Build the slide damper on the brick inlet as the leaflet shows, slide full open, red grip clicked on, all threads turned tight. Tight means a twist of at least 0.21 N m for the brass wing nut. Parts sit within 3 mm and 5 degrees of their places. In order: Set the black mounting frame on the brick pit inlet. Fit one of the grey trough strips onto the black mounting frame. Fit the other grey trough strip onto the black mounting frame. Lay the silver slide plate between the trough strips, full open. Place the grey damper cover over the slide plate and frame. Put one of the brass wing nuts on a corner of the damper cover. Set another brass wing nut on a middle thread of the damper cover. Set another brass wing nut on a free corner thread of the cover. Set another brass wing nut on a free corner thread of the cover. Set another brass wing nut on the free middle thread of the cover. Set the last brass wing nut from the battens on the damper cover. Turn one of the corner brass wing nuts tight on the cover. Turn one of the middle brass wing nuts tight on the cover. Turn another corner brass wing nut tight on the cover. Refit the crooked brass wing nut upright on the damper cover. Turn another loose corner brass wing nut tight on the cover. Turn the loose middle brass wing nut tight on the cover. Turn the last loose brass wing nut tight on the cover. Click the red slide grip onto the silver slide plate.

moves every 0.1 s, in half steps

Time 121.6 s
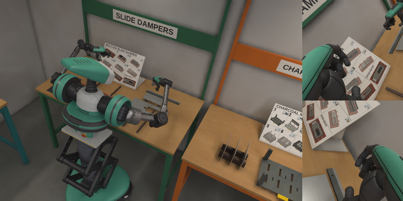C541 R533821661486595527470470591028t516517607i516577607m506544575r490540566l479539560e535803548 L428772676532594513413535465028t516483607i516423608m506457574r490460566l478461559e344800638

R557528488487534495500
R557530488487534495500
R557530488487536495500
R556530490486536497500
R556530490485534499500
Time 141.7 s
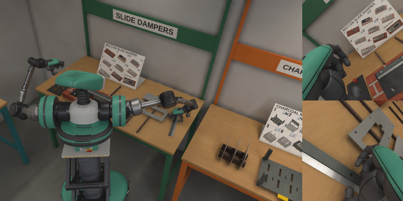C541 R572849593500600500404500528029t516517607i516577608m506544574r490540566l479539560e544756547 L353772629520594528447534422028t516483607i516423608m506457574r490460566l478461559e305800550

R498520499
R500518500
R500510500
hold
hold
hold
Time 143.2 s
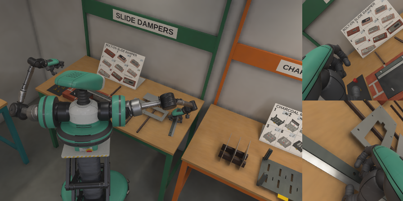C541 R572852594500600500404500528022t517521606i517573607m506544574r490540566l479539560e545760546 L353772629520594528447535422028t516483607i516423608m506457574r490460566l478461559e305800550

R501508498t499497500
Ri501496501
R501508498t500497501i501496501
Ri500496501
R503510497t500501500i500498500
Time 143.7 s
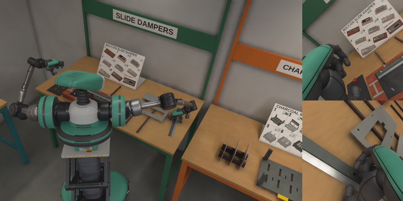C541 R572852594500600500404500528021t517520606i517567607m506544574r490540566l479539560e545760546 L353772629520594528447535422028t516483607i516423608m506457574r490460566l478461559e305800550

R503510497t500507498i501493497m500500498r500501498l500501498
Rt501513497i502488495m500500497r500500497l501500497
Rt501514497i502486494m500500497r500500497l501500497
Rt501514496i503483493m500500497r500500497l501500497
Rt501514495i503484493m500500497r500500497
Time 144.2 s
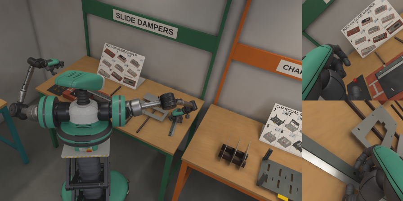C541 R572852594500600500404500528019t517522607i517568607m506544570r490540562l479539556e545759546 L353772629520594528447535423028t516483607i516423608m506457574r490460566l478461559e305800550

Rm500500497r500500497l500500498
Rm500500497r500500497l500500498
R502502501500500500500
R500504500t500511497i502486495m500500497r500501497l500501498
R498506499t500510497i502487496m500500497l500501498
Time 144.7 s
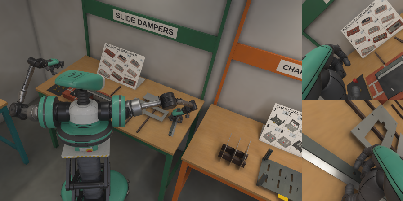C541 R572852594501600500404501528019t517522607i518568607m506544566r491540559l479540553e545759546 L353772629520594528447535422028t516483607i516423608m506457574r490460566l478461559e305800550

R499504497t500509497i501488496
R499502497t500508497i501489496m500501498r499501499l500501499
R498500499l500501499
R498496499t501507497i502490496r499501499
R498492499r500502499l500501499
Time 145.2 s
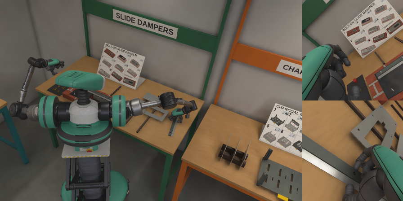C541 R572852593500600500404500528020t517522608i517568608m506545563r490541556l478541551e544758546 L353772629520594528447534422028t516483607i516423608m506457574r490460566l478461559e305800550

R500488500t500507497
R500486500
R500486500
R500490500
R500490500
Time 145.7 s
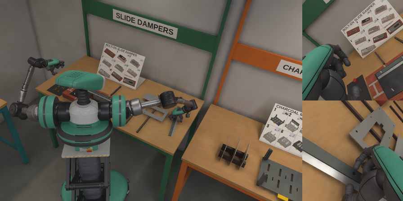C541 R572850593500600500404500528019t517522608i518568608m506545563r490543556l478542551e544756546 L353772629520594528447535422028t516483607i516423608m506457574r490460566l478461559e305800550

R500494500
hold
hold
R500494500
R500490500
R498484499
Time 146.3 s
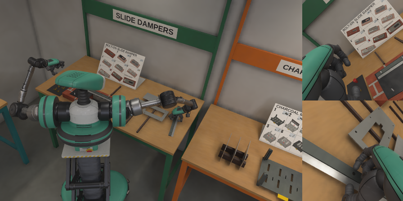C541 R572849594500600500404500528019t517522608i518568608m506545563r490543556l478542551e544756546 L353772629520594528447534422028t516483607i516423608m506457574r490460566l478461559e305800550

R498482499
R500480500
R500482500
R498486499
R498488499
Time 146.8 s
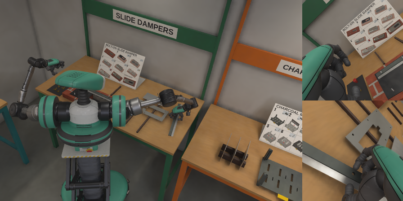C541 R572845594500600500404500528019t517522608i518568608m506545563r490543556l478542551e543753547 L353772629520594528447534422028t516483607i516423608m506457574r490460566l478461559e305800550

hold
hold
hold
R498496499
R496496501500496500500
R491496501500492500500
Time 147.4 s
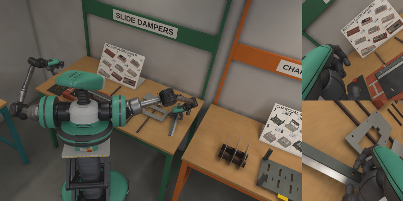C541 R572844594500600500404500526019t517522608i518568608m506545563r490543556l478542551e543752547 L353772629520594528447534422028t516483607i516423608m506457574r490460566l478461559e305800550

R487496502500490500500
R482496504500488500500
R477498505500484500500
R472498503500480500500
R468496502500476500500
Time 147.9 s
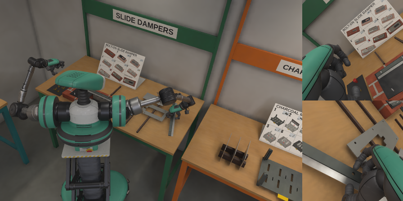C541 R566845594500600500401500512019t517522608i518568608m506545563r490543556l478542551e543751548 L353772629519594528447534422028t516483607i516423608m506457574r490460566l478461559e305800550

R463494502500474500500
R461496501499472502500
R460496499499470502500
R461496497502470501500
R460496494502472501500
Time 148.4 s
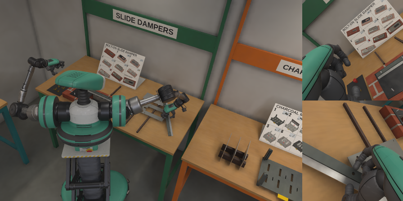C541 R556844594500600500401500485019t517522608i518568608m506545563r490543556l478542551e541747549 L353772629519594528447534422028t516483607i516423608m506457574r490460566l478461559e305800550

R460496493500472500500
R461496491500472500500
R462496487500472500500
R463496485500470500500
R464496483499470502500
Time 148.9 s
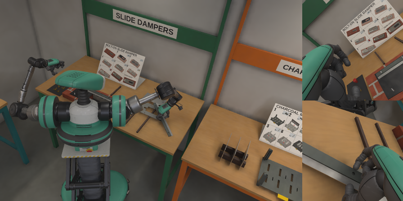C541 R546844591500600500409500460019t517522608i518568608m506545563r490543556l478542551e539742550 L353772629519594528447534422028t516483607i516423608m506457574r490460566l478461559e305800550

R464496483499472502500
R464496481500472500500t500507496i501491497
R465496477500470500500
R468496476500470500500e487478508
R469496474500472500500
